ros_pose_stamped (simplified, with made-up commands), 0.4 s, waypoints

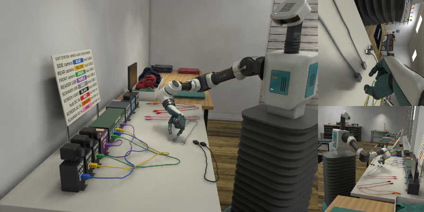R 429 -325 846, 58 33 -74, -49 87 0, 13, tips 15 27 124, 15 67 125, 7 43 74, -10 40 66, -22 39 59. Base. Camera 1225 519 1325, -61 -74 -28, -78 63 2
pose: {position: {x: 0.4293, y: -0.3246, z: 0.8459}, orientation: {x: -0.234, y: 0.904, z: 0.091, w: 0.347}}
gripper: {position: 0.0133}
thumb: {thumb_x: 0.0145, thumb_y: 0.0266, thumb_z: 0.1243}
index: {index_x: 0.0154, index_y: 0.0666, index_z: 0.1253}
middle: {middle_x: 0.0066, middle_y: 0.0432, middle_z: 0.0739}
ring: {ring_x: -0.0098, ring_y: 0.0402, ring_z: 0.0660}
little: {little_x: -0.0216, little_y: 0.0395, little_z: 0.0590}
base: {forward: 0.0000, left: 0.0000, turn_left: 0.000}

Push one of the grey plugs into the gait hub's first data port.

pose: {position: {x: 0.4282, y: -0.3255, z: 0.8408}, orientation: {x: -0.241, y: 0.902, z: 0.092, w: 0.345}}
thumb: {thumb_x: 0.0147, thumb_y: 0.0265, thumb_z: 0.1243}
index: {index_x: 0.0153, index_y: 0.0664, index_z: 0.1253}
middle: {middle_x: 0.0066, middle_y: 0.0433, middle_z: 0.0741}
ring: {ring_x: -0.0098, ring_y: 0.0394, ring_z: 0.0655}
little: {little_x: -0.0209, little_y: 0.0395, little_z: 0.0593}
base: {forward: -0.0001, left: -0.0001, turn_left: 0.000}
